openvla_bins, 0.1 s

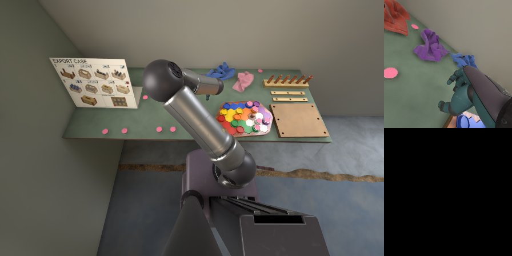R 101 -216 840, 0 41 91, 5 -91 41, 29, tips 15 16 124, 15 78 125, 6 44 74, -10 40 66, -22 39 59. Base. Camera 797, 0 -41 -91

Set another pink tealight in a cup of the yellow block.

109 127 129 128 128 128 79 128 128 128 128 128 128 128 128 128 128 128 128 128 128 128 128 128 128
